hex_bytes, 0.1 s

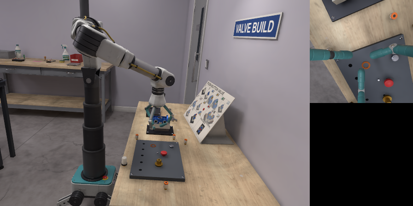R 32 477 1013, 1 100 4, 62 3 -78, 37, tips 0 -25 167, 21 13 167, -22 13 167. Base. Camera 1431, 2 31 95, 100 -6 0

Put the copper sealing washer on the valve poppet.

7CA83B82B7DE801836C89800800800800800800800800800800800800
